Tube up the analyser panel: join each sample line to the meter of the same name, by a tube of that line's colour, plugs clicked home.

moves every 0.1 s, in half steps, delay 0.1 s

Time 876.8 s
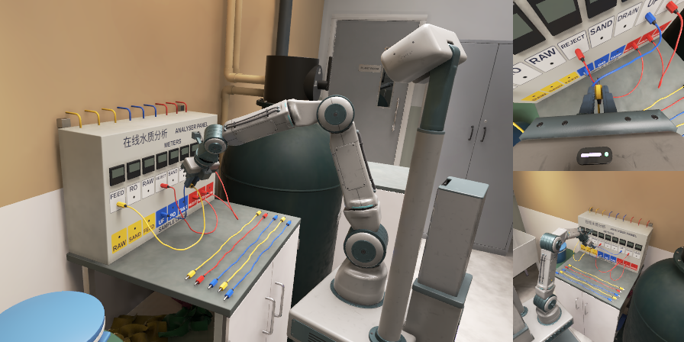C516 R443595534455579542569500573014e553523496

R447532457503462503500
R446556467502464504500
R451582485500472503500
R460594502500482503500
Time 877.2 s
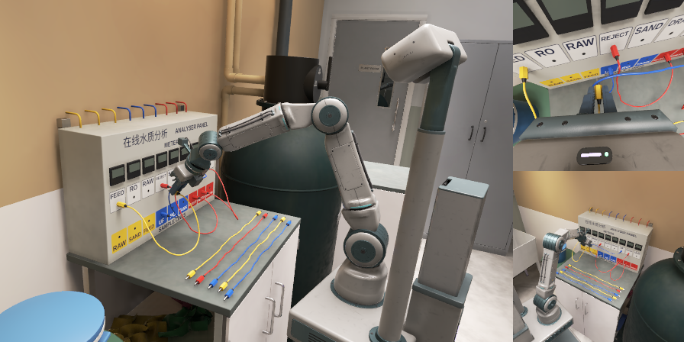C516 R432603526444577531548500588014e546527499

R468600508499486501500
R472594510500488500500
R479574511500492500500
R485552505500494500500e469522513
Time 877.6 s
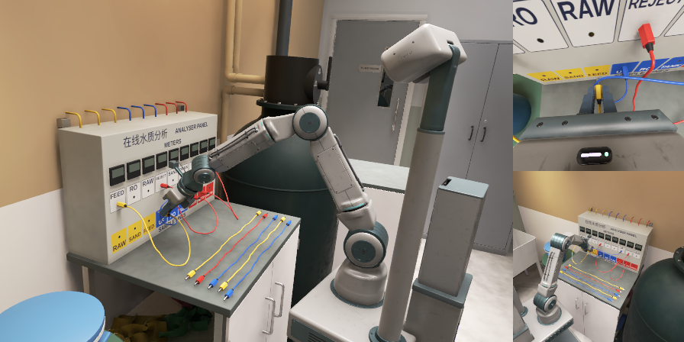C516 R425623528441577525539500592014e535533503

R492528503e483514509
R496514502e493506505
hold
R500500500
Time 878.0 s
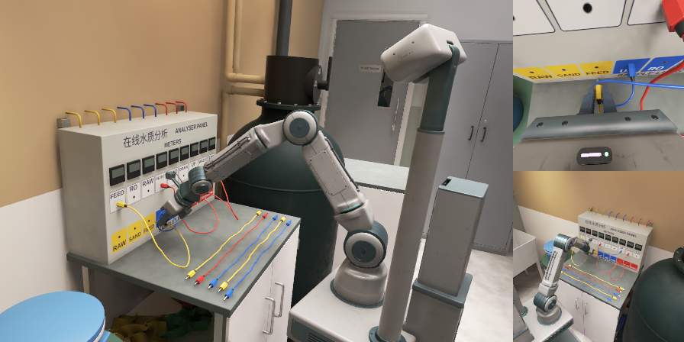C516 R423629528440577524537500593014e532535504

hold
hold
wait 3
R486500506500498503500
R472502513502498504500
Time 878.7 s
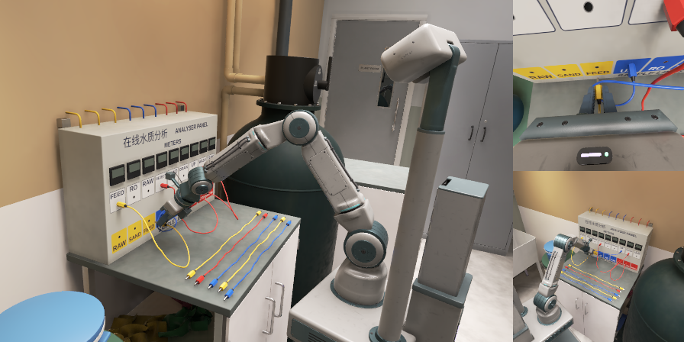C516 R423629528440577524537500593014e532536505

R467504516
R469500513501498501500
R475498510
R478500509
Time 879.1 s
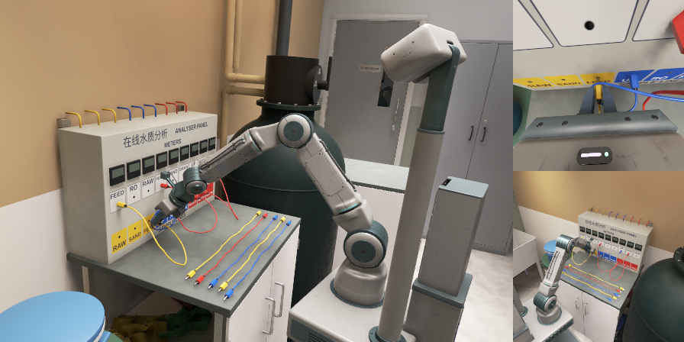C516 R417629531439575523536500593014e528539508

R474498511500498503500
R469500513
R472500510
R468500511502498507500
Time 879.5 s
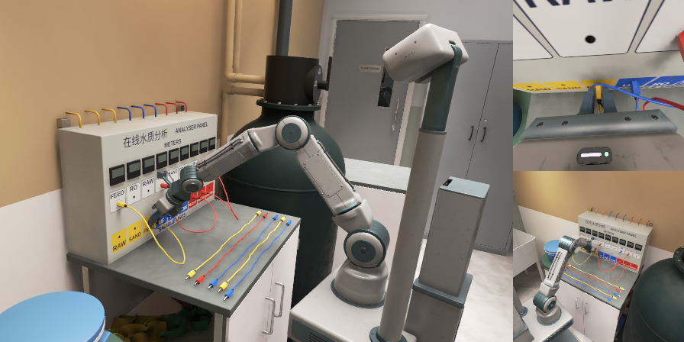C516 R415629532440577522535500594014e527541510

hold
hold
R479500508502500507500
R487500505502502504500
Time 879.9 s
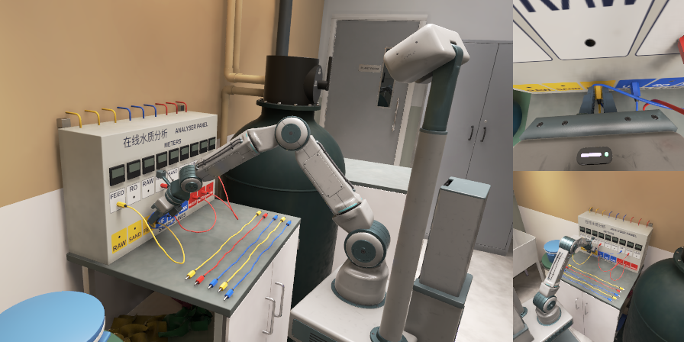C516 R415629532440576522535500594014e527541510

R493500502
R497498500
hold
R497498500
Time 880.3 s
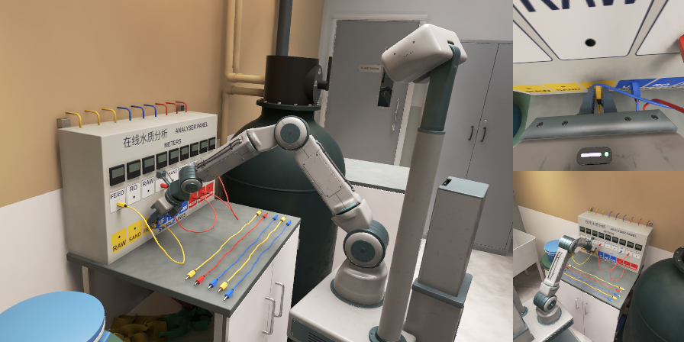C516 R415629532439576523536500593014e527541509

hold
hold
R493498505
R488498508502500504500
R481498509
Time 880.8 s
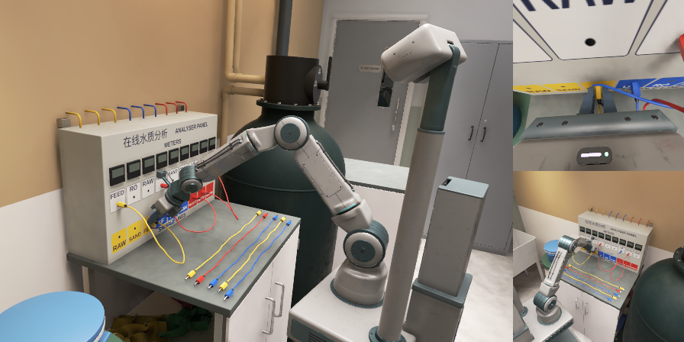C516 R415629532439576523536500593014e527541509

R476498511503498506500
R471498511
R467500513
hold
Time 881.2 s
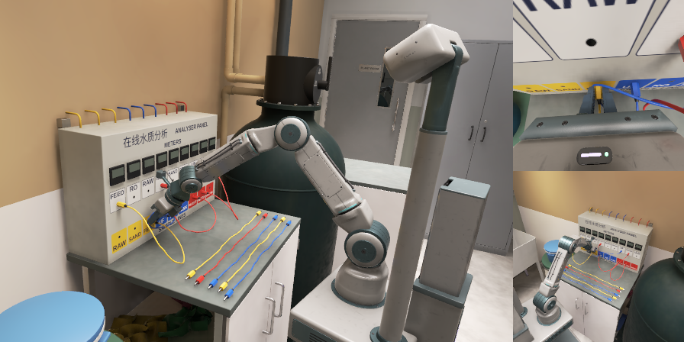C516 R414629532440576523535499594014e526542510

hold
R478500507
R489498503500502506500
R496498502
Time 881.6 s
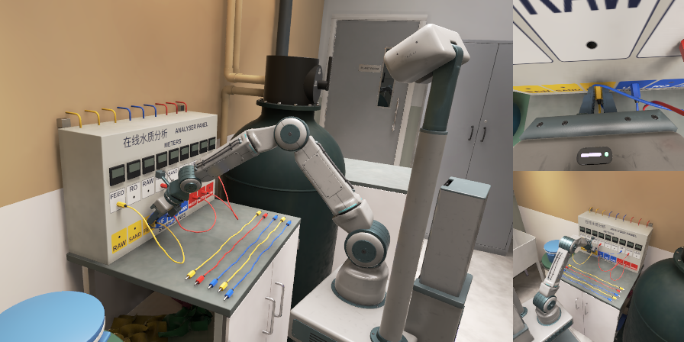C516 R414629532439576524535499594014e526541509

R500498500500502503500
hold
R500498500
hold
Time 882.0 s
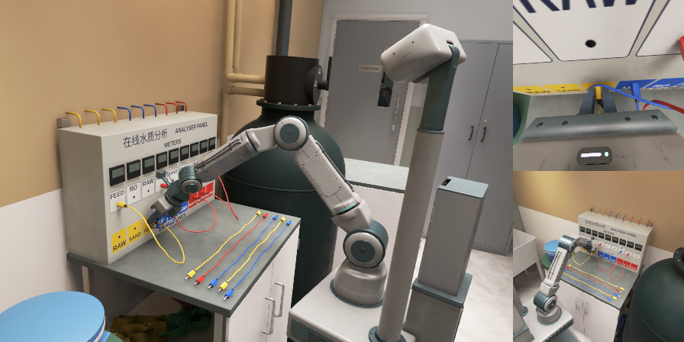C516 R414629532439575524536500593014e526541508

hold
R501498501500502500511
hold
hold
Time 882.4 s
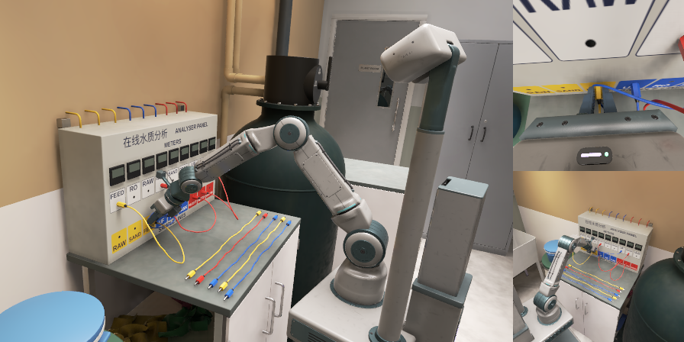C516 R415629532439575524536500593025e527540508

hold
R506492497
R519476491
R538454486500502500500
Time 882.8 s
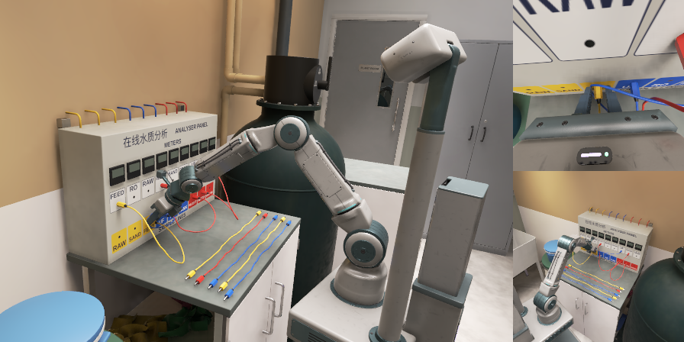C516 R415628532439575524537500593025e529539507

R554436479500508500500
R565424476500512500500
R568418473499516499500
R571420481500522497500
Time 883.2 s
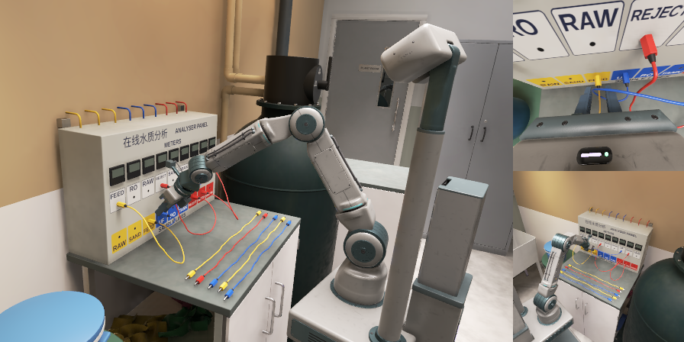C516 R427614527440575528542500591025e542528500

R578424492500526497500
R584440512499530499500
R587460536499536499500
R580482557499538499500
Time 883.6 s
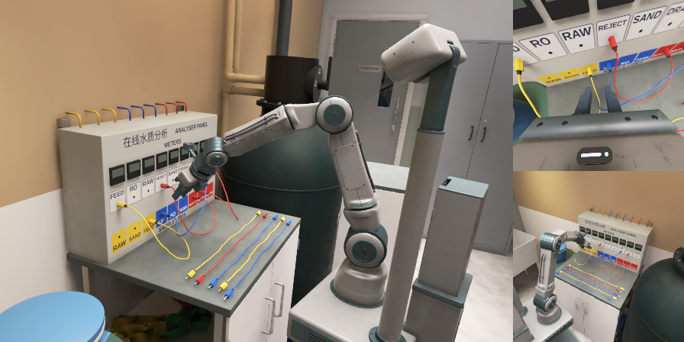C516 R443600527447576538559500581025e557521493

R574500570500540500500
R573510577500540500500
R571514579501540499500
R570514580501538499500
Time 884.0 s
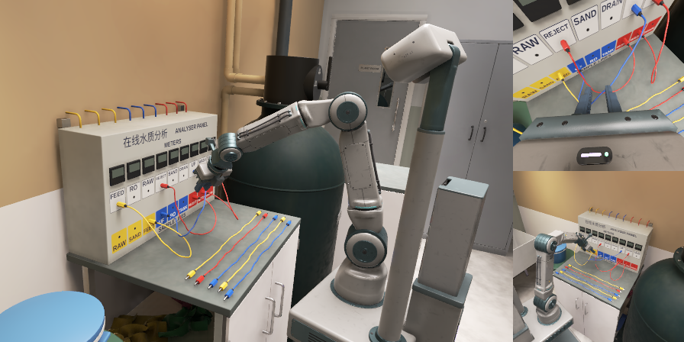C516 R459600542460576551579501561025e561520492

R569514582500538500500
R570514580500540500500
R570514578500540500500
R570514578499538499500
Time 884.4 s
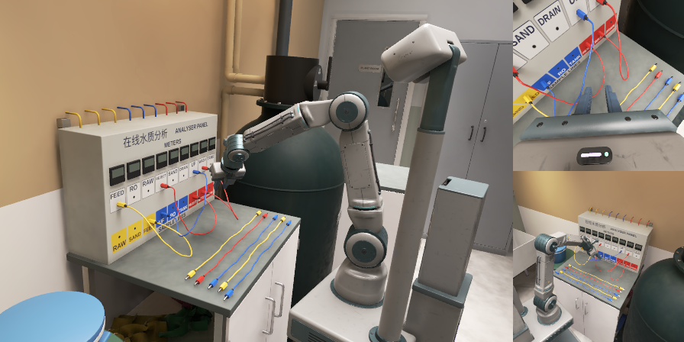C516 R473603559476576560593500537025e561520494

R571514579500538500500
R569518579500540500500
R567524578500540500500
R564534578500538500500e475514537
